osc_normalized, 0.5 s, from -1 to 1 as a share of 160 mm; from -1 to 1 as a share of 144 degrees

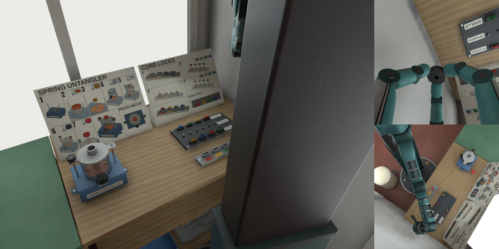R 558 -286 272, 4 -9 -100, 55 83 -5, 25, tips 0 -20 152, 18 10 152, -18 10 153. Base. Camera -381 247 759, 78 -18 -60, -23 -97 0

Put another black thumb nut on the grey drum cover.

[-0.161, 0.488, -0.038, 0.002, 0.001, 0.140, 0.88, 0.000, 0.021, -0.007, -0.027, -0.016, -0.012, 0.031, -0.018, -0.015, 0.000, 0.000, 0.000]
